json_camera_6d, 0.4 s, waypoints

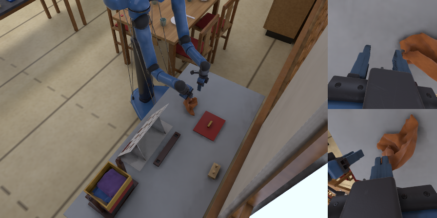R 194 -96 1724, 39 23 89, -57 82 4, 2. L 295 -175 1887, -2 61 79, -51 67 -53, 47. Base. Camera 1531, 0 -58 -82
{"right": {"position": [0.194, -0.096, 1.724], "rotation": [0.723, 0.520, -0.455, -0.568, 0.822, 0.035], "gripper": 0.002}, "left": {"position": [0.295, -0.175, 1.887], "rotation": [0.858, 0.417, -0.300, -0.513, 0.673, -0.533], "gripper": 0.047}, "base": [0.000, 0.000, 0.000]}

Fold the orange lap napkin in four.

{"right": {"position": [0.188, -0.085, 1.727], "rotation": [0.724, 0.518, -0.455, -0.568, 0.822, 0.034], "gripper": 0.000}, "left": {"position": [0.277, -0.138, 1.886], "rotation": [0.917, 0.324, -0.233, -0.399, 0.737, -0.545], "gripper": 0.047}, "base": [0.000, 0.000, 0.000]}
